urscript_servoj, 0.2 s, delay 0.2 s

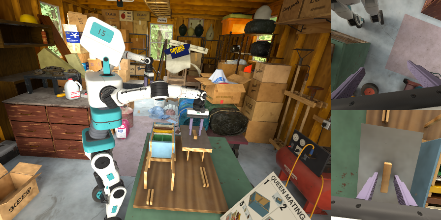R joints -59 130 45 75 115 -76 -47, 526 -414 143, 0 0 -100, -88 47 0, 48. L joints 139 37 -126 100 -54 82 -131, 439 199 266, 0 0 -100, 0 100 0, 128. Torso joints 394. Base. Camera -101 -1201 689, 42 83 -37, 90 -44 5
servoj([-1.0319, 2.2714, 0.7804, 1.3091, 2.0048, -1.3348, -0.8272]) # right
rq_move(158) # right
servoj([2.4208, 0.6383, -2.2049, 1.7514, -0.9354, 1.4317, -2.2925]) # left
rq_move(0) # left
set_torso([0.394])
set_base([0.000, 0.000, 0.0000])

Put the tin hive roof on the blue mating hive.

servoj([-1.0197, 2.2803, 0.7456, 1.3136, 2.0240, -1.3118, -0.8313]) # right
rq_move(234) # right
set_base([0.000, 0.000, -0.0003])
